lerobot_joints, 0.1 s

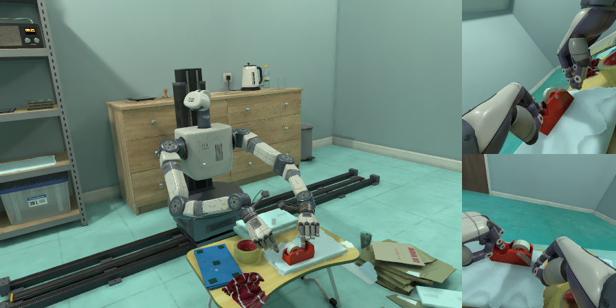R joints 50 10 -33 70 13 -60 57, 772 -89 328, 30 37 -88, 93 -34 17, 0, tips 15 41 123, 17 51 125, 7 45 63, -10 42 56, -22 42 51. L joints 72 12 -82 38 -33 15 105, 821 6 328, 46 -40 -79, -59 52 -61, 0, tips 21 -44 80, 17 -48 125, 6 -44 74, -10 -40 66, -22 -39 60. Torso joints 85. Base. Camera 1567 -719 978, -83 48 -27, 51 86 -5
{"right_j1.pos": 49.9, "right_j2.pos": 10.2, "right_j3.pos": -32.7, "right_j4.pos": 70.4, "right_j5.pos": 13.2, "right_j6.pos": -59.9, "right_j7.pos": 57.0, "right_grip.pos": 0, "right_thumb_x.pos": 15.4, "right_thumb_y.pos": 40.8, "right_thumb_z.pos": 123.3, "right_index_x.pos": 16.7, "right_index_y.pos": 51.2, "right_index_z.pos": 125.1, "right_middle_x.pos": 6.5, "right_middle_y.pos": 45.0, "right_middle_z.pos": 62.9, "right_ring_x.pos": -9.9, "right_ring_y.pos": 41.9, "right_ring_z.pos": 56.0, "right_little_x.pos": -21.9, "right_little_y.pos": 42.0, "right_little_z.pos": 50.6, "left_j1.pos": 72.0, "left_j2.pos": 11.5, "left_j3.pos": -81.7, "left_j4.pos": 38.0, "left_j5.pos": -33.2, "left_j6.pos": 15.1, "left_j7.pos": 105.4, "left_grip.pos": 0, "left_thumb_x.pos": 21.1, "left_thumb_y.pos": -44.1, "left_thumb_z.pos": 80.5, "left_index_x.pos": 17.1, "left_index_y.pos": -48.1, "left_index_z.pos": 124.6, "left_middle_x.pos": 6.3, "left_middle_y.pos": -43.5, "left_middle_z.pos": 74.3, "left_ring_x.pos": -9.8, "left_ring_y.pos": -40.0, "left_ring_z.pos": 66.2, "left_little_x.pos": -22.2, "left_little_y.pos": -38.8, "left_little_z.pos": 59.5, "t1.pos": 85.5, "forward.pos": 0.0, "left.pos": 0.0, "turn_left.pos": 0.0}

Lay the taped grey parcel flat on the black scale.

{"right_j1.pos": 49.4, "right_j2.pos": 9.6, "right_j3.pos": -32.6, "right_j4.pos": 71.7, "right_j5.pos": 10.1, "right_j6.pos": -61.8, "right_j7.pos": 60.0, "right_grip.pos": 0, "right_thumb_x.pos": 16.3, "right_thumb_y.pos": 52.1, "right_thumb_z.pos": 119.1, "right_index_x.pos": 18.5, "right_index_y.pos": 39.9, "right_index_z.pos": 120.5, "right_middle_x.pos": 6.5, "right_middle_y.pos": 44.4, "right_middle_z.pos": 63.5, "right_ring_x.pos": -10.4, "right_ring_y.pos": 41.4, "right_ring_z.pos": 56.7, "right_little_x.pos": -21.5, "right_little_y.pos": 42.0, "right_little_z.pos": 50.5, "left_j1.pos": 71.5, "left_j2.pos": 10.8, "left_j3.pos": -81.4, "left_j4.pos": 36.8, "left_j5.pos": -33.3, "left_j6.pos": 15.5, "left_j7.pos": 104.8, "left_grip.pos": 1, "left_thumb_x.pos": 21.4, "left_thumb_y.pos": -44.7, "left_thumb_z.pos": 80.3, "left_index_x.pos": 17.1, "left_index_y.pos": -46.3, "left_index_z.pos": 123.7, "left_middle_x.pos": 6.2, "left_middle_y.pos": -43.3, "left_middle_z.pos": 74.4, "left_ring_x.pos": -9.9, "left_ring_y.pos": -39.9, "left_ring_z.pos": 66.3, "left_little_x.pos": -22.2, "left_little_y.pos": -38.8, "left_little_z.pos": 59.4, "t1.pos": 85.1, "forward.pos": 0.0, "left.pos": 0.1, "turn_left.pos": 0.0}
